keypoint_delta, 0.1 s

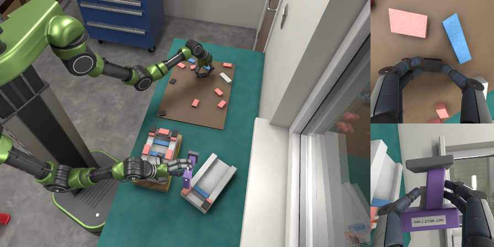R 23 1104 483, 99 0 15, 0 -100 0, 42, tips 0 -31 145, 12 30 146, -12 26 146. L 121 1276 1176, 0 100 -1, 97 0 24, 38, tips 0 28 146, 12 -29 147, -12 -27 147. Base. Camera 1302, 1 84 54, 100 -1 0

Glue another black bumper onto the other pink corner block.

R495500495501485500501514501t500510498i500493499m500494499 L499503499496500499504500501t500498500i500502500m500502500 B500500500
